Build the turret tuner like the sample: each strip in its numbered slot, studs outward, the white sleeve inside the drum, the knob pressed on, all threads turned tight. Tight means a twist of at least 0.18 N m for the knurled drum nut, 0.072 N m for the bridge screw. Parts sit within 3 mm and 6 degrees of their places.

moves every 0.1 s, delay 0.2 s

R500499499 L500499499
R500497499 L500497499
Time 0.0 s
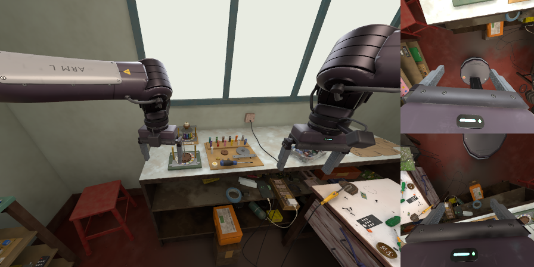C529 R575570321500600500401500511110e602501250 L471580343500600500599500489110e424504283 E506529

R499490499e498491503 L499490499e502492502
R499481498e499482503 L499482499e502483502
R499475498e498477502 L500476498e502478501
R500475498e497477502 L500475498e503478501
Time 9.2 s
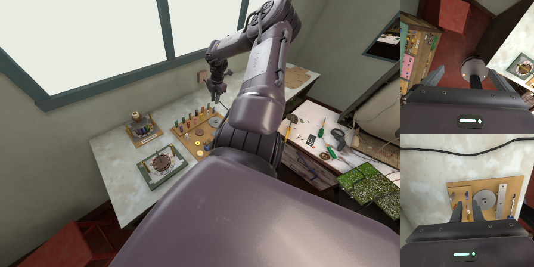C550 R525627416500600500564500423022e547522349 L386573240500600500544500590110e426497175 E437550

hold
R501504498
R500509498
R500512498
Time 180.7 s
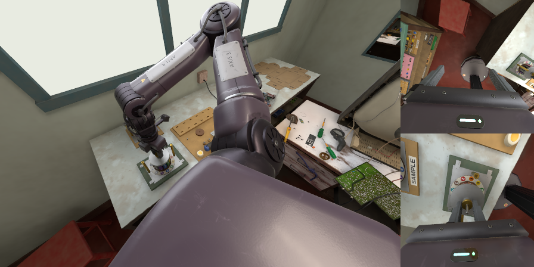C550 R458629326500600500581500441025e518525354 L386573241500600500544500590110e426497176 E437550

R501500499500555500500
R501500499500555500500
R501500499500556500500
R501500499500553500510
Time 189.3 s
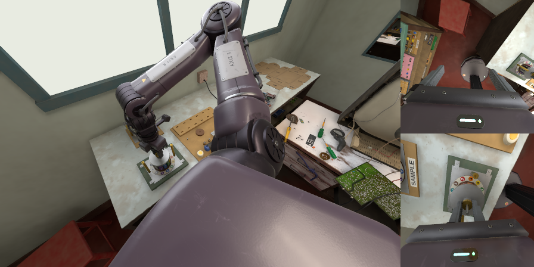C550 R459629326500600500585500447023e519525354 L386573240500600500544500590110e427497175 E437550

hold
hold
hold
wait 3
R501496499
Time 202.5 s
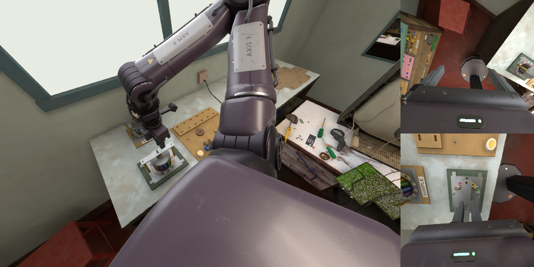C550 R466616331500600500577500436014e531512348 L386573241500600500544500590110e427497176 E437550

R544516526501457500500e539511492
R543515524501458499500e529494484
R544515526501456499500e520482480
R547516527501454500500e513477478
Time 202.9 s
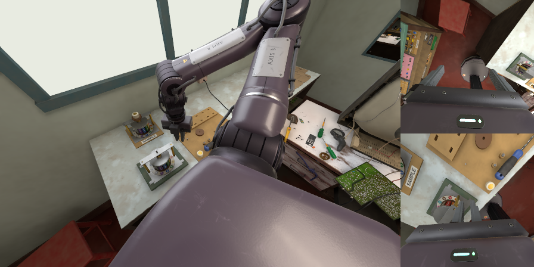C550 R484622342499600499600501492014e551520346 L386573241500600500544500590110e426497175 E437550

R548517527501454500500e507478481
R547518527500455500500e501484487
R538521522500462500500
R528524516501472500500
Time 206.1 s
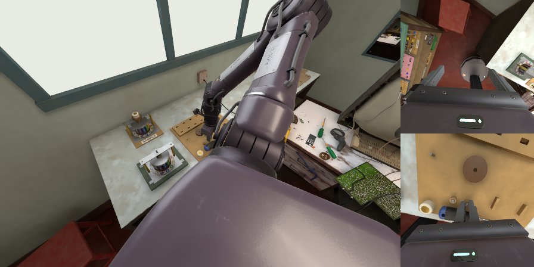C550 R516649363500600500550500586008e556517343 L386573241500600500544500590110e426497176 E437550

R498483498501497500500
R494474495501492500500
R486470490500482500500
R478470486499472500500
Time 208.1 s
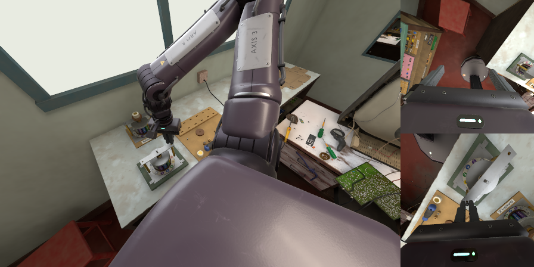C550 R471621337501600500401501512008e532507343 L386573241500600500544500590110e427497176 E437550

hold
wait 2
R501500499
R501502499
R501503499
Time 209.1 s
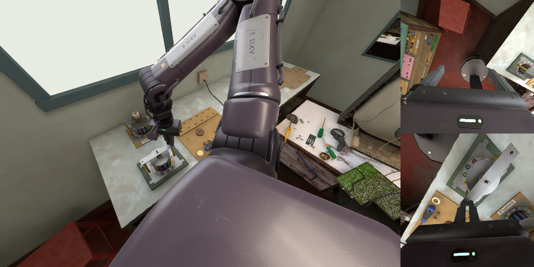C550 R471623337500600500401500512008e531508344 L386573241500600500544500590110e426497176 E437550

hold
R500500499500525500500
R500499499499549500500
R500499499499557500500
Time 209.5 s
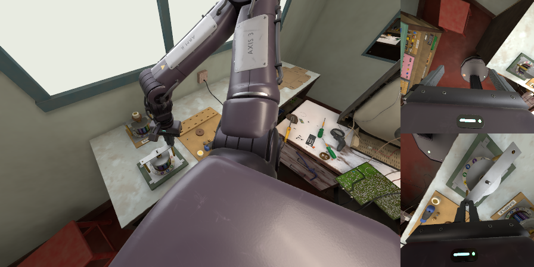C550 R471624337500600500401500512008e531508345 L386573241500600500544500590110e426497176 E437550

R500499499500558500500
R500499499501558500500
R500499499501558500500
R500499499500558500500
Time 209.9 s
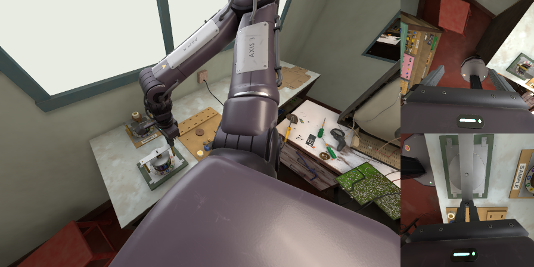C550 R471624337500600499431501572008e533512347 L386573241500600500544500590110e426497176 E437550

R500499499500559500500
R500499499501559500500
R500499499501558500500
R500500499500558500500
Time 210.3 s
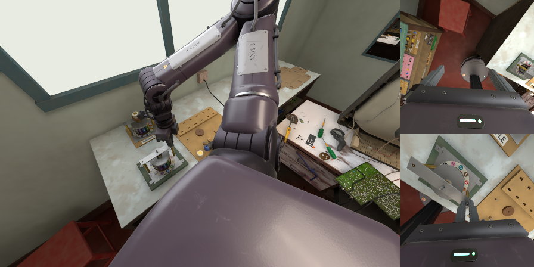C550 R471624337500600499523500597008e535517350 L386573241500600500544500590110e426497176 E437550

R500500499500558500500
R500500499501558500500
R500500499500558500500
R500500499500558500500
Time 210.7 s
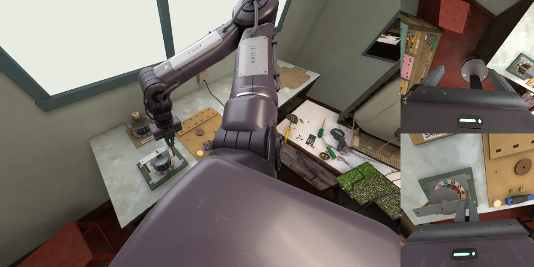C550 R471624337500600500590500544008e536521352 L386573241500600500544500590110e426497176 E437550

R500500499500558500500
R500500499500558500500e501510504
R501500499500558500500
R501500499500558500500
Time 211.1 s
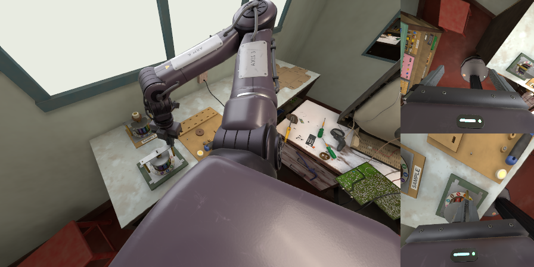C550 R471624337500600500591500459008e537524353 L386573241500600500544500590110e426497176 E437550

R501500499500558500500
R500500499500558500500
R500500499500558499500
R501500499500558499500
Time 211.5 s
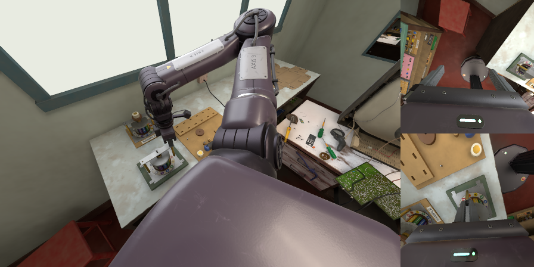C550 R471624337500600500537500407008e539528354 L386573241500600500544500590110e426497176 E437550

R501500499500556500510
R501500499500540500508
R501500499500522500500
R501500499500509500500
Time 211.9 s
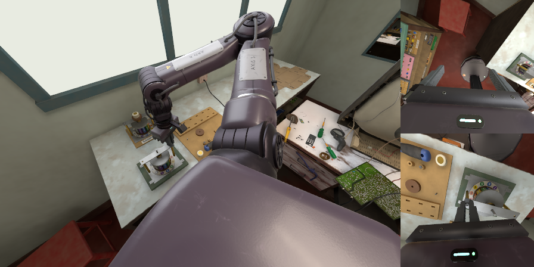C550 R471624337500600500444500417008e539529355 L386573241500600500544500590110e426497176 E437550

hold
hold
hold
hold
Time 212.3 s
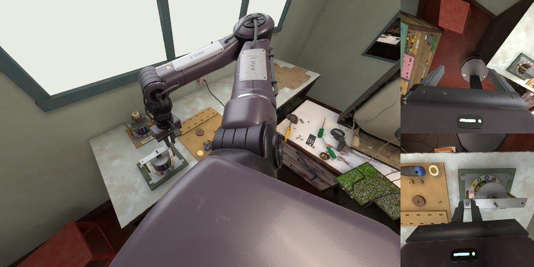C550 R471624337500600500428500430016e539530355 L386573241500600500544500590110e426497176 E437550

hold
R500499499500476500500e497500501
R500499499500452500500
R501499499501444500500
R501499499501443501500
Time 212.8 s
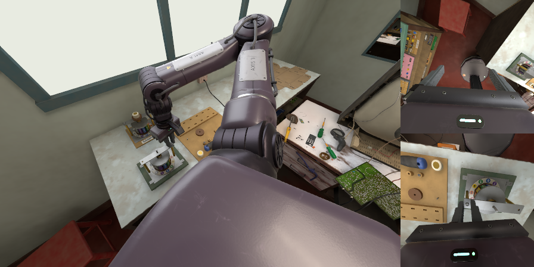C550 R471624337500600499448500415016e538530355 L386573241500600500544500590110e426497176 E437550

R501499499500443501500
R501499499500443500500
R500499499500443500500
R500499499500443500500e496495499
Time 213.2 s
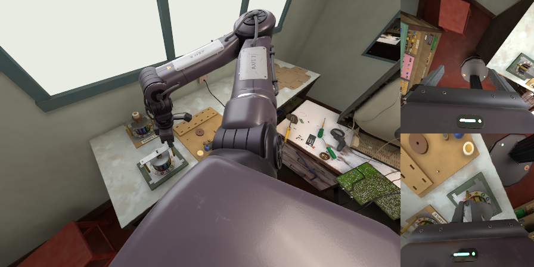C550 R471624337500600500531500405016e538528354 L386573241500600500544500590110e426497176 E437550

R501498499500443500500
R501499498500443500500
R501499498500443501500
R501499499500443501500
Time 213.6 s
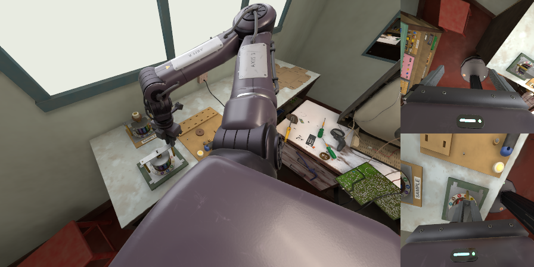C550 R471624337500600500592500462016e538526353 L386573241500600500544500590110e426497176 E437550

R501499499501443501500
R501499499501443500500
R500499499500443500500
R501499499500443500500e495493497
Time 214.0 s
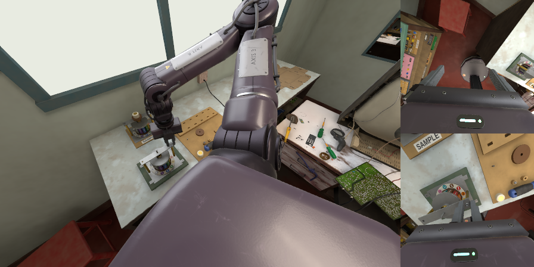C550 R471624337500600500593500536016e537522352 L386573241500600500544500590110e426497176 E437550

R501499499500443500500
R501499499500443500500
R500499499500443501500
R501499499500444501500
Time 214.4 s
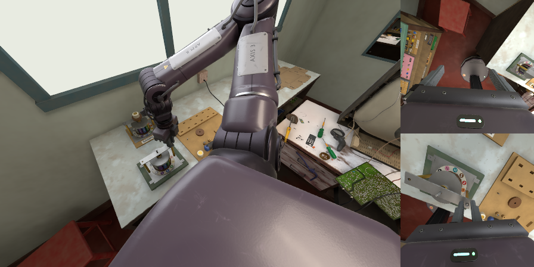C550 R471624337500600500534500594016e535518350 L386573241500600500544500590110e426497176 E437550

R501499499500443500500
R501499498500443500500
R500499499500443500500
R501499499500443500500
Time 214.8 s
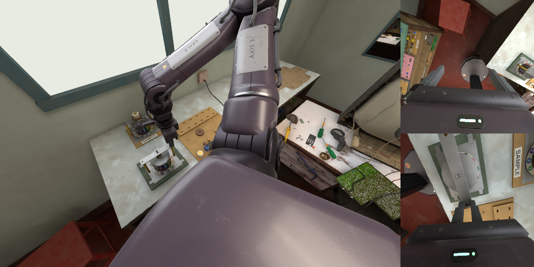C550 R471624337500600500441500581016e533513348 L386573241500600500544500590110e426497176 E437550

R501499499500443500500
R501499499500446500484
R501499499500461501500
R501499499500478501500
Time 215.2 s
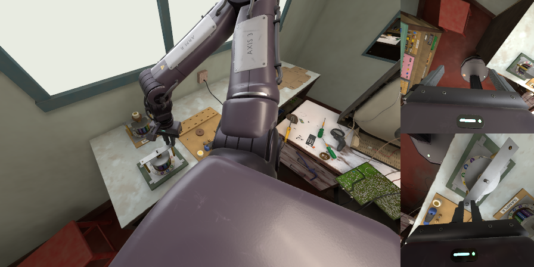C550 R471624337501600500400501509016e530508345 L386573241500600500544500590110e426497176 E437550

R501499499500491500500
hold
hold
hold
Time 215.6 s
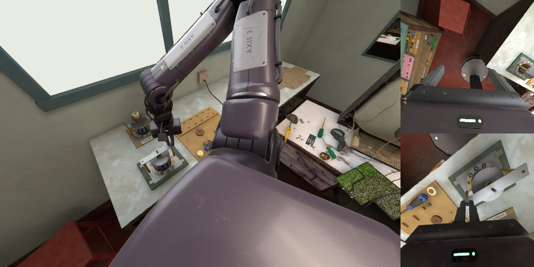C550 R471624337500600500402500479008e530506343 L386573241500600500544500590110e426497176 E437550

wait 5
R501499499500524500500
R501500499500548500500
R501500499500556500500
R501500499500557500500
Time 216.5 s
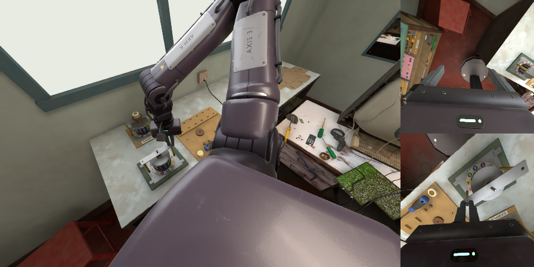C550 R472624337500600500400500493008e530507344 L386573241500600500544500590110e427497176 E437550

R501500499500557500500
R501500499500557500500
R501500499500557500500
R501500499500557500500
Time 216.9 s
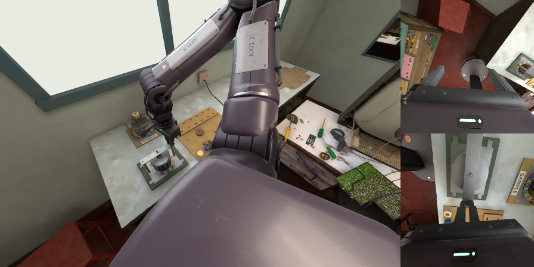C550 R471624337500600500430500571008e533512347 L386573241500600500544500590110e426497176 E437550

R501500499500557500500
R501500499500557499500
R501500499500557499500
R501500499500557500500
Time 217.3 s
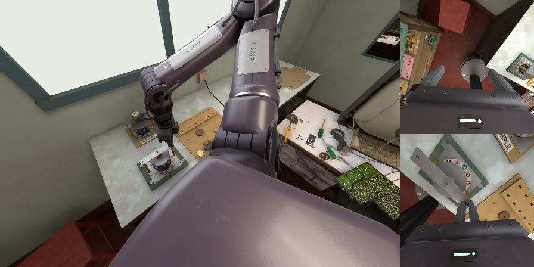C550 R471624337500600500498500600008e535517350 L386573241500600500544500590110e426497176 E437550

R501500499500557500500
R501500499500557500500e499510504
R501500499500557500500
R501500499500557500500
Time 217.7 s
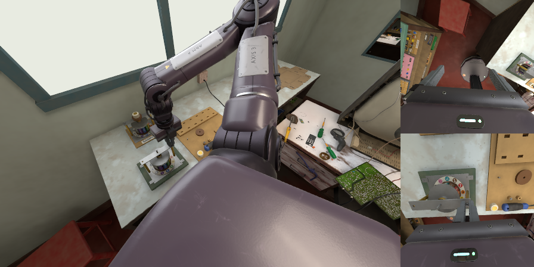C550 R471624337500600500575500567008e537521352 L386573241500600500544500590110e426497176 E437550

R501500499500557499500
R501500499500557499500
R501500499500557500500
R501500499500557500500e499508503
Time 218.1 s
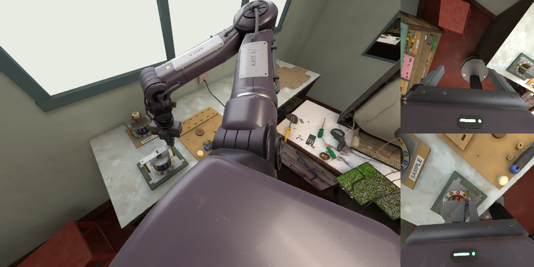C550 R471624337500600500597500476008e538524353 L386573241500600500544500590110e426497176 E437550

R501500499500557500500
R501500499500557500500
R501500499500557500500
R501500499500557499500
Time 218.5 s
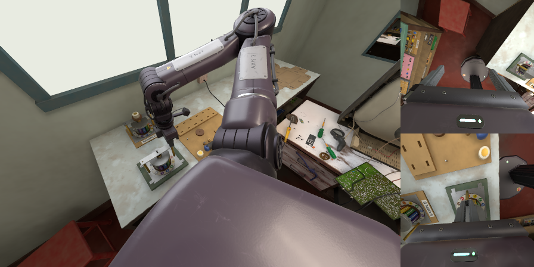C550 R471624337500600500545500411008e538528354 L386573241500600500544500590110e426497176 E437550

R501500499500557499500
R501500499500554500510
R501500499500539500508e500506502
R501500499500522500500
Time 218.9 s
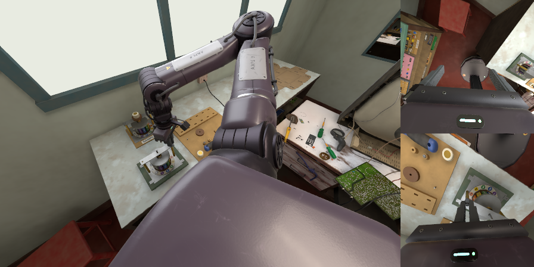C550 R471624337501600500461500408008e538529355 L386573241500600500544500590110e426497176 E437550

R501500499500509500500
hold
hold
hold
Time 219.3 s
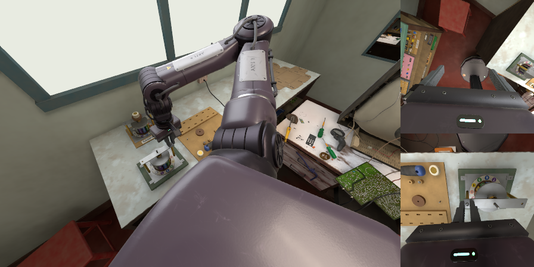C550 R471624337500600500429500430016e539531355 L386573241500600500544500590110e426497176 E437550

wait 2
R501499499500476500500
R501499499500452500500
R501499499500444501500
R500499499500444501500
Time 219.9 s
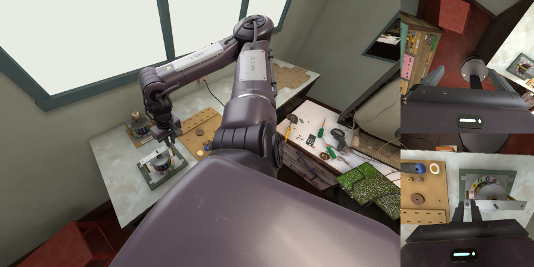C550 R472625337501600500439500420016e538530355 L386573241500600500544500590110e426497176 E437550

R500499499500443500500
R501499499501443500500e495494499
R501499499500443500500
R501499499500443500500
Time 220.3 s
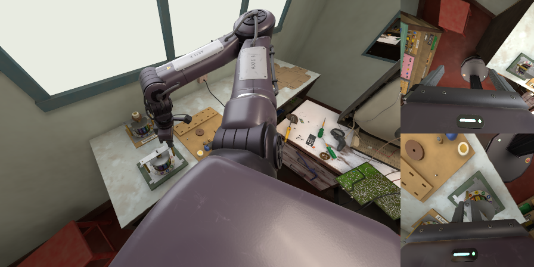C550 R471624337500600500520500402016e538527354 L386573241500600500544500590110e426497176 E437550

R501499499500443501500
R501499498500443501500
R501499499500443500500
R501499499501443500500e495493498
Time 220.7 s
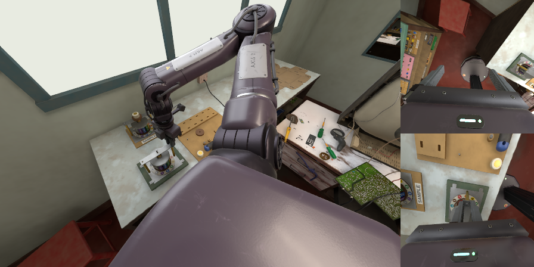C550 R472625337500600500587500452016e538526353 L386573241500600500544500590110e426497176 E437550

R500499499501443501500
R501499499500443500500
R501499499500443500500
R500499499500443500500
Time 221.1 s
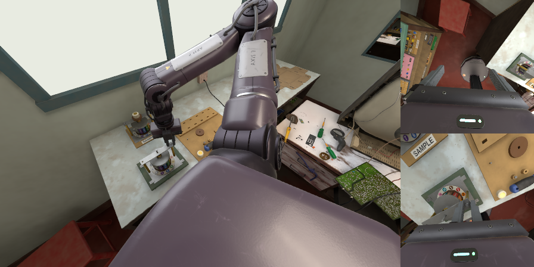C550 R472625337500600500594500535016e537523352 L386573241500600500544500590110e426497176 E437550

R500499498500443500500
R501499499500443500500
R501499499500443501500
R501499499500443501500e496493496
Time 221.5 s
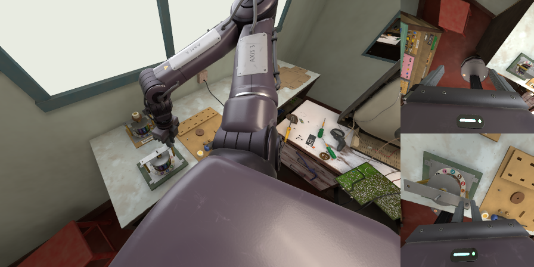C550 R471625337500600500534500594016e535518350 L386573241500600500544500590110e426497176 E437550

R501499499500443500500
R501499499500443500500
R501499499500443500500
R501499498500443500500
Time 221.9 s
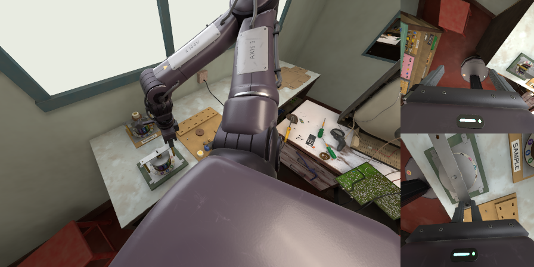C550 R471625337500600500451500587016e533514348 L386573241500600500544500590110e426497176 E437550

R500499499500443500500
R501499499500446500484
R501499499500461501500
R501499499500478500500
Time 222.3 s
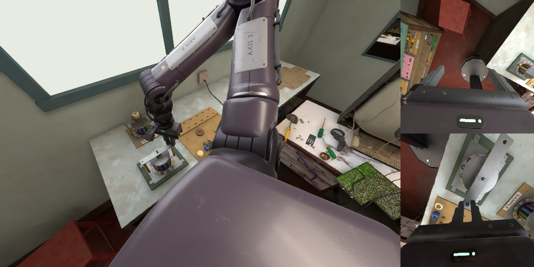C550 R472625337501600500402501519016e531509345 L386573241500600500544500590110e426497176 E437550

R501499499500491500500
hold
hold
hold
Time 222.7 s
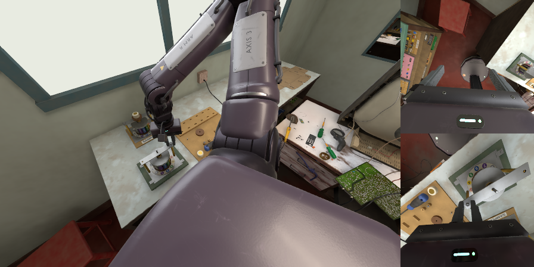C550 R472625337500600500402500479016e529506343 L386573241500600500544500590110e426497176 E437550

hold
hold
R501499500500524500500
R501499499500548500500
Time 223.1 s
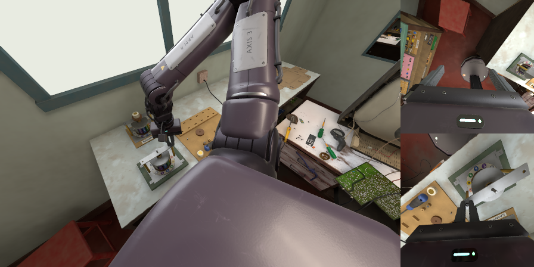C550 R472625337500600500402500479008e530506344 L386573241500600500544500590110e427497176 E437550

R501499499500556500500
R501499499500556500500
R501499499500557500500
R501499499500557500500
